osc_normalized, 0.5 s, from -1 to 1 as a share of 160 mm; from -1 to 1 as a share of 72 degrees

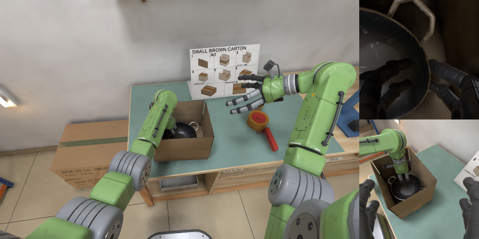R 550 -245 1085, 42 71 -57, 86 -51 0, 126, tips 19 -74 146, 18 74 147, -18 74 147, -18 -74 146. L 601 34 774, 2 7 -100, 28 96 7, 23, tips 19 20 147, 18 -19 147, -18 -19 147, -18 20 147. Base. Head -4 52. Camera 110 -7 1520, 61 -4 -79, -7 -100 0

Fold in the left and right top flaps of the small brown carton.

[0.002, -0.002, -0.001, 0.000, 0.000, 0.000, -1.00, 0.000, 0.000, 0.000, 0.000, 0.000, 0.000, 0.000, 0.000, 0.000, 0.000, 0.000, 0.000, -0.026, -0.039, 0.650, -0.058, 0.013, -0.007, 0.35, 0.000, 0.048, 0.000, 0.000, -0.037, 0.000, 0.000, -0.038, 0.000, 0.000, 0.046, 0.001, 0.000, 0.000, 0.000, 0.000, 0.000]
